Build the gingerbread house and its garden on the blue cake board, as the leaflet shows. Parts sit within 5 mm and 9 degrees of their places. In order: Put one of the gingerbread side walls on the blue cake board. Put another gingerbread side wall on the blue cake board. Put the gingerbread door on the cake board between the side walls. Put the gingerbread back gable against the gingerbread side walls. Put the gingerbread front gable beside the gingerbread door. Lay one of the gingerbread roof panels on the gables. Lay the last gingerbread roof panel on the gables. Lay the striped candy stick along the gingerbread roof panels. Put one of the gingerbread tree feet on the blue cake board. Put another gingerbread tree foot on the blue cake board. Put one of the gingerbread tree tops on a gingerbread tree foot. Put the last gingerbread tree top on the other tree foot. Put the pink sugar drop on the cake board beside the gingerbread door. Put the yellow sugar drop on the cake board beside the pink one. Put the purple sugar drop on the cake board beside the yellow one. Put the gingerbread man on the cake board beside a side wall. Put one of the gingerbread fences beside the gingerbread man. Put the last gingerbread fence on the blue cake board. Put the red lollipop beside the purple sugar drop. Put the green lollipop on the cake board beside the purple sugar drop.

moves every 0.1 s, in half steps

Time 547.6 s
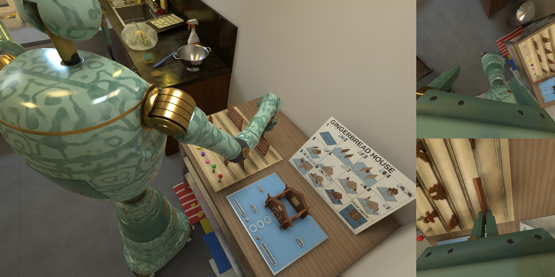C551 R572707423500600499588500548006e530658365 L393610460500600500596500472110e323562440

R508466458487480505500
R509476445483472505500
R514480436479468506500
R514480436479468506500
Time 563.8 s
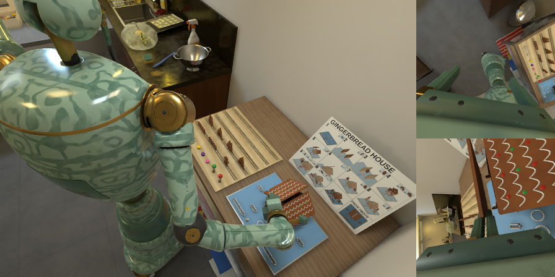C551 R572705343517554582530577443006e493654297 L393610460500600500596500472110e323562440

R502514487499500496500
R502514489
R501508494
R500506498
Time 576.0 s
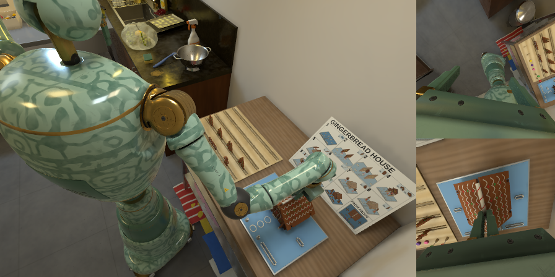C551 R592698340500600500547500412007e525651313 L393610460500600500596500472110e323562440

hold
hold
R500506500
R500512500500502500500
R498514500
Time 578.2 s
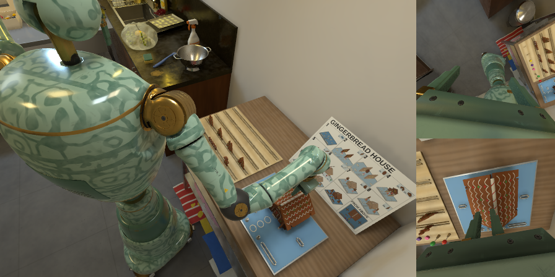C551 R587696347500600500555500416020e525651312 L393610460500600500596500472110e323562440

R442504589500470500500
R441508591500468500500
R441510591500466502500
R441510591500466502500e506514529
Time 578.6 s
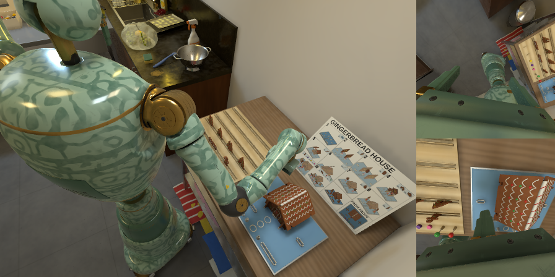C551 R575698366500600499573499432000e524654316 L393610460500600500596500472110e323562440

R441510591502468502500e505516536
R441508593502468502500e508514539
R441508593502468500500e511512543
R441508591500468500500e512512549
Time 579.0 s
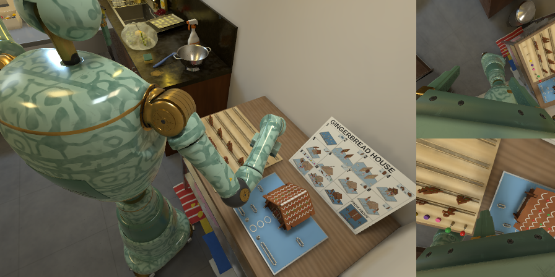C551 R563700386500600499587499450000e526657324 L393610460500600500596500472110e323562440

R441508591500468502500e511512555
R441508591502468502500e506514562
R441508591502466500500e501516567
R441508591502466500500e496518572
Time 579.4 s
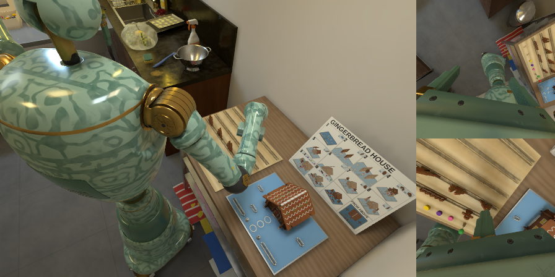C551 R551702405500600499596499473000e528660337 L393610460500600500596500472110e323562440

R441508591502468502500e491518577
R441508593502468502500e485516580
R441508593502468500500e480514584
R441508591502468500500e474512585
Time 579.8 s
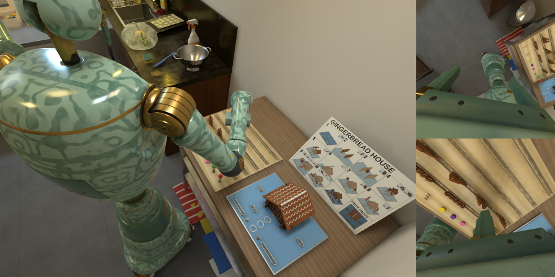C551 R538704425500600500600500496000e525663354 L393610460500600500596500472110e323562440

R441508591500468500500e470508586
R443508591500468500500
R443508593502466500500
R441508591502466500500
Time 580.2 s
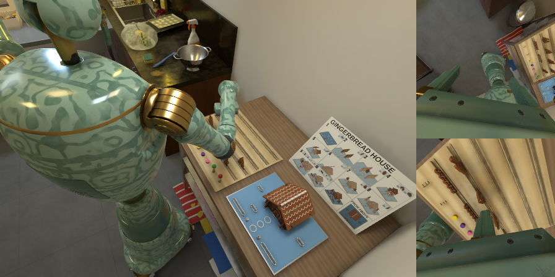C551 R526706445500600499598500520000e519663372 L393610460500600500596500472110e323562440

R441508591502468500500
R443508591502468500500
R444508589502468500500
R453512573502474500518
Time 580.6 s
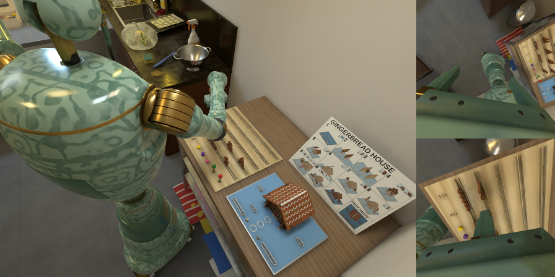C551 R514708464500600499591501542001e512659390 L393610460500600500596500472110e323562440

R469522549502484500500
R485522525502492500500
R495514507
R498506500
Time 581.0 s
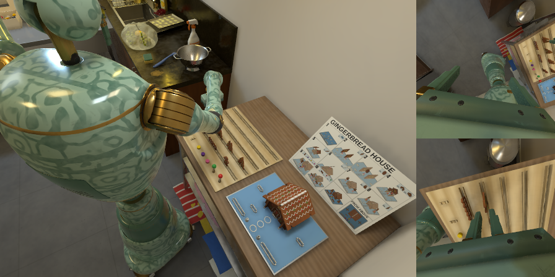C551 R511712468500600499588500547018e509656397 L393610460500600500596500472110e323562440

R500502500502500502500
hold
hold
hold
R502520500
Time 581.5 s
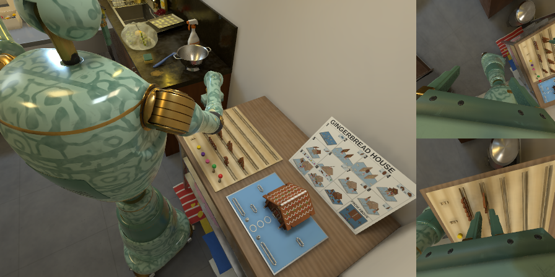C551 R511712469500600500588500547018e509656396 L393610460500600500596500472110e323562440

R502540500
R500552500
R500552500
R500542498
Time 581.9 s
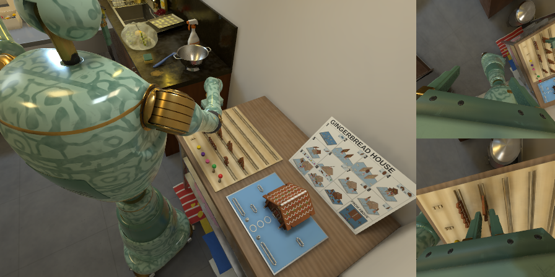C551 R512722469499600500588501547018e507655398 L393610460500600500596500472110e323562440

R500528498
R500514498
hold
hold
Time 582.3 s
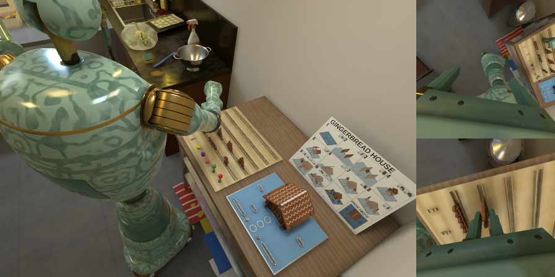C551 R511726469500600500588500547018e507655398 L393610460500600500596500472110e323562440

R500498500500500500489
hold
hold
hold
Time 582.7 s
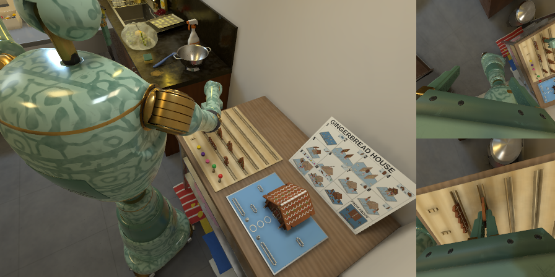C551 R511726469499600500588501547006e506655398 L393610460500600500596500472110e323562440

hold
hold
R500486500
R500472500
R500464500
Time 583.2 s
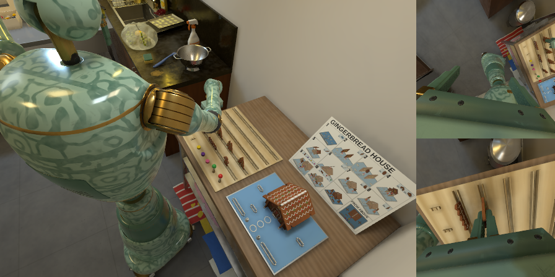C551 R511722469499600500588500547006e507656398 L393610460500600500596500472110e323562440

R500466498
R502478498
hold
R500498500
hold
